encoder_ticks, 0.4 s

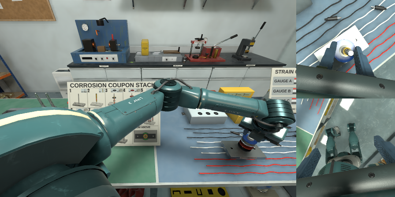R joints 132 30 -82 94 -48 114 -104, 335 -111 449, 0 0 -100, 0 -100 0, 110. L joints 85 6 -91 68 -121 73 64, 617 -23 108, 49 -3 -87, -7 -100 0, 36. Torso joints 399. Base. Head 44 34. Camera 93 61 506, 60 57 -56, 69 -72 0
3553,2390,1120,3113,1499,3344,861,110,3013,2113,1017,2824,676,2876,2771,36,399,0,0,2048,2548,2436

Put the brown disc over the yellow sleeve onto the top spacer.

3553,2389,1120,3112,1499,3344,861,110,3081,2133,1060,2845,730,2940,2737,36,399,0,0,2048,2547,2436
